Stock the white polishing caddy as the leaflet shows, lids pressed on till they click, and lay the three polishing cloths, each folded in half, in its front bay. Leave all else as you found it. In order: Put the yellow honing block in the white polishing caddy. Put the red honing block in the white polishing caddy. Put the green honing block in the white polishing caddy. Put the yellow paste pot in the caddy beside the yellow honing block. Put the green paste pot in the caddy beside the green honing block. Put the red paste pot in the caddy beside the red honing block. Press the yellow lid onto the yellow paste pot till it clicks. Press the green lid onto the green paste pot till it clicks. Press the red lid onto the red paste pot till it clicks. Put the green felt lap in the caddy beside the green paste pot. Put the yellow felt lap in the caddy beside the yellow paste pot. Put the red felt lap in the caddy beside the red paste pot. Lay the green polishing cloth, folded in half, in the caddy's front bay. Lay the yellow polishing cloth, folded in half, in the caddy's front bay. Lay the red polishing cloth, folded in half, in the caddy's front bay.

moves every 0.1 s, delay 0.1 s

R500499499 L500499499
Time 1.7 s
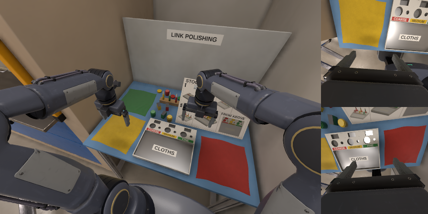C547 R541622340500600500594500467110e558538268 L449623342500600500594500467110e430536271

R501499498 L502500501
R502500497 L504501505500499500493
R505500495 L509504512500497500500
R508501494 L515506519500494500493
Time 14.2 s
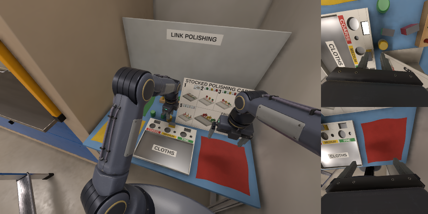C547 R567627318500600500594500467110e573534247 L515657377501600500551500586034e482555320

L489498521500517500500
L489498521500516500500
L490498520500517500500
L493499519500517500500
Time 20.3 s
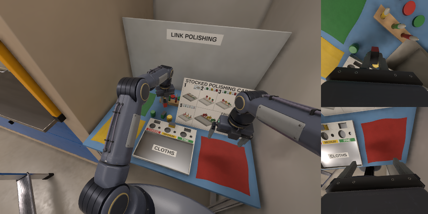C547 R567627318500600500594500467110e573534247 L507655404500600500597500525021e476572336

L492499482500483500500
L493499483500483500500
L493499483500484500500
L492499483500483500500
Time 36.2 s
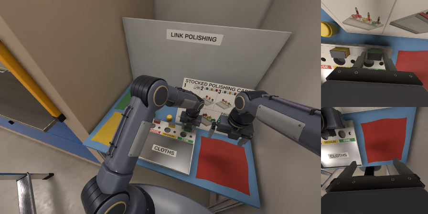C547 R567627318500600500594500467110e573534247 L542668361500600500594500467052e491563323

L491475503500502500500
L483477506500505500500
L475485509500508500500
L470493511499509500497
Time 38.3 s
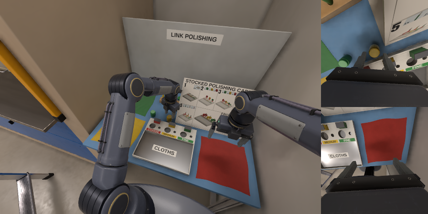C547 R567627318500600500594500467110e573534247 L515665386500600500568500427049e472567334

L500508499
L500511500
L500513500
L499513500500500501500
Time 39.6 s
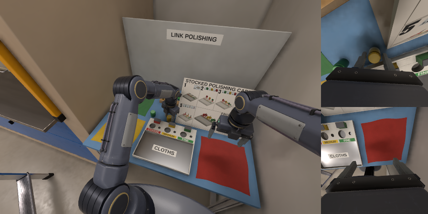C547 R567627318500600500594500467110e573534247 L515673386499600500568500427040e474571336

L499499499500500500490
L500499499500500500490
L500499499500500500490
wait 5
L500496500
L500492500
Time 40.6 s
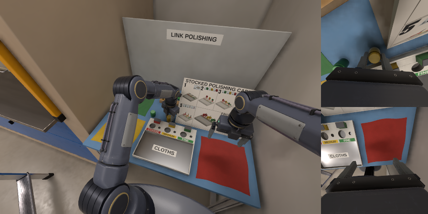C547 R567627318500600500594500467110e573534247 L515673386499600500568500427037e474571336

L500485499
L499478499
L499473498
L500470498
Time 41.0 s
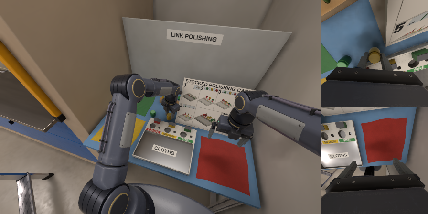C547 R567627318500600500594500467110e573534247 L515666387500600500568500427037e473568335

L499472493500498500500
L498477488500494500500
L496486481500489500500
L496493475500486500500
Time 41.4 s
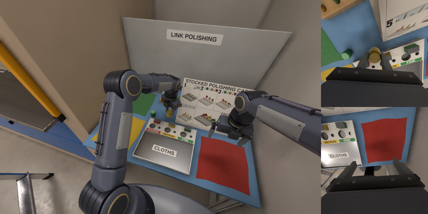C547 R567627318500600500594500467110e573534247 L515656383500600500572500431037e471562330

L495497472500484500500
L495498471500483499500
L495499471500483499500
L495501471500484500500
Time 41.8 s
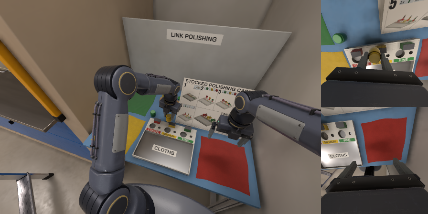C547 R567627318500600500594500467110e573534247 L513655374500600500585500447037e469554324

L495505475500486500500
L497510480500489500500
L498516488500493500500
L499519494
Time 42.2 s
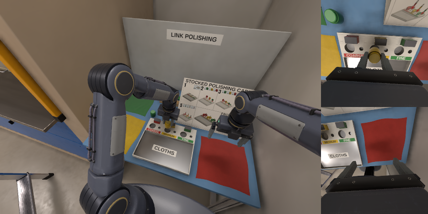C547 R567627318500600500594500467110e573534247 L511658364500600500594500465037e469550319

L499516498
L499510499
L500504499
hold
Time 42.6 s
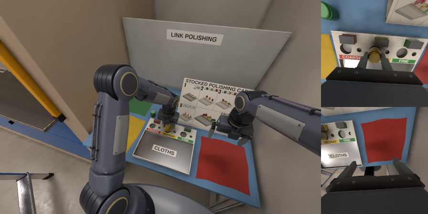C547 R567627318500600500594500467110e573534247 L511664362500600500594500467037e471552321

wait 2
L500500500
L500502500
L499504500500500501500
L499504499
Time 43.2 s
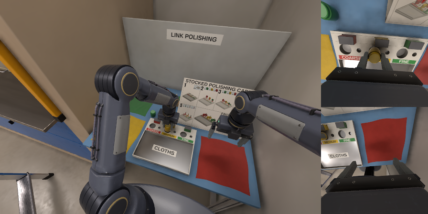C547 R567627318500600500594500467110e573534247 L511665362500600500594500467037e471552321

L500504499
L500505499
L500505499
L499505499
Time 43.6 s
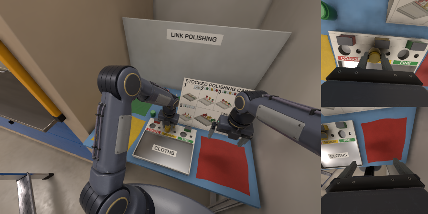C547 R567627318500600500594500467110e573534247 L511667363499600500594501467037e472554322

L499505499
L499505499
L500505499
L500504499
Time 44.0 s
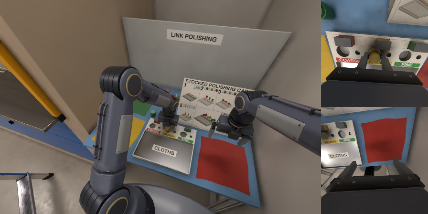C547 R567627318500600500594500467110e573534247 L511670362499600500594501467037e473555323

L500502499
L500499499
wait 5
L499499499500500500513
hold
hold
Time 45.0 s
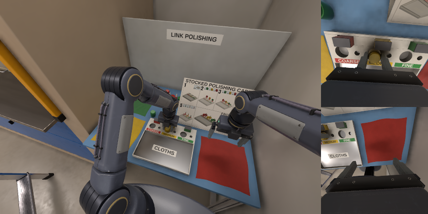C547 R567627318500600500594500467110e573534247 L511671362499600500594501467037e473555324

hold
hold
hold
hold
L500497500
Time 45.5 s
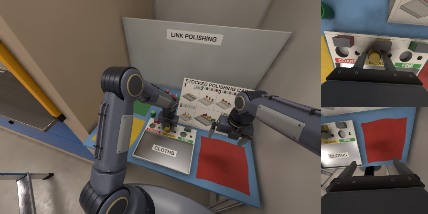C547 R567627318500600500594500467110e573534247 L511671362499600500594501467050e473555324

L500492500
L500484499
L499478499
L495475505
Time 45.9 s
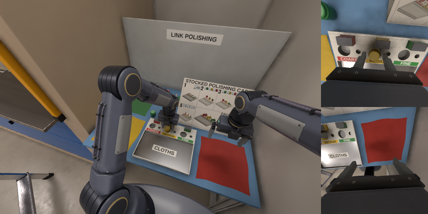C547 R567627318500600500594500467110e573534247 L511666362500600500594501467050e472554322

L491477513
L486485520
L482495525
L480499528
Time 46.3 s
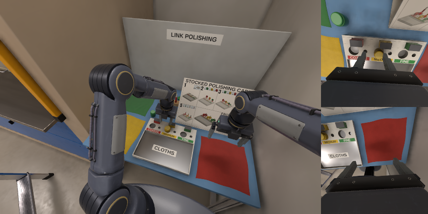C547 R567627318500600500594500467110e573534247 L507659369500600500594501467050e468551321

L480500527
L481500527500500499500
L481501527
L480500528
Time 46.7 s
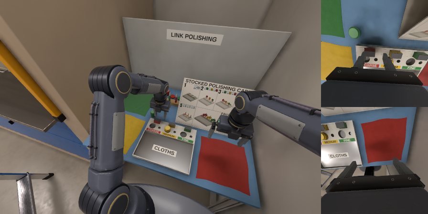C547 R567627318500600500594500467110e573534247 L499659381500600500594500467050e465555325

L481500527
L481500527
L481501526
L485507521
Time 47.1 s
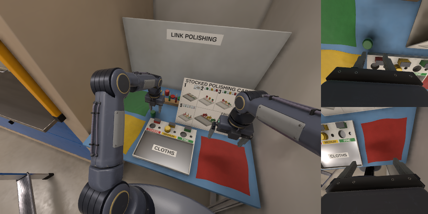C547 R567627318500600500594500467110e573534247 L491659393500600500594499467050e462560330

L491514513
L496514506
L498510501
L499504499
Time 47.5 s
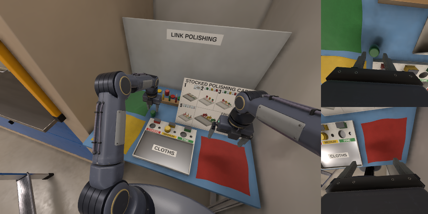C547 R567627318500600500594500467110e573534247 L488664398500600500594499467050e461566335

hold
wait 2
L501501499
L501504499
L500508499
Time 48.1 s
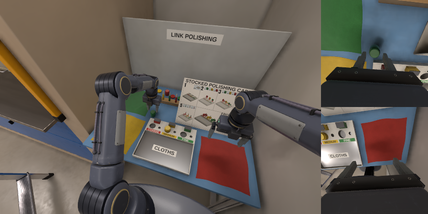C547 R567627318500600500594500467110e573534247 L487665398500600500594500467050e461567335

L499512499
L500514499
L500513499
L500509499
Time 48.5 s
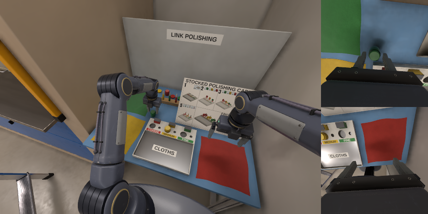C547 R567627318500600500594500467110e573534247 L487670398500600500594500467050e462569337

L500505499
hold
hold
L500499499
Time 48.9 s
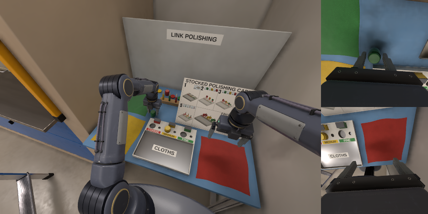C547 R567627318500600500594500467110e573534247 L488673398500600500594500467050e462570338

hold
L500499499500500500460
L500499499500500500460
L500499499500500500460
L500499499500500500460
L500500499500500500490
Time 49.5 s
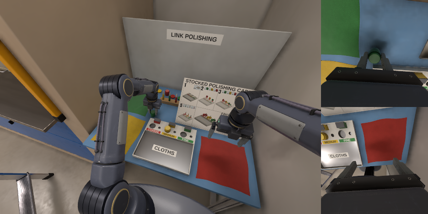C547 R567627318500600500594500467110e573534247 L487673398500600500594500467038e462570338

L500500499500500500490
L500500499500500500490
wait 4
L500496499
L500490499
L500481499
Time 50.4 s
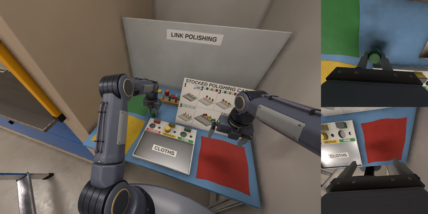C547 R567627318500600500594500467110e573534247 L487673398500600500594500467037e462570338

L500473499
L501466498
L504463496
L512471489
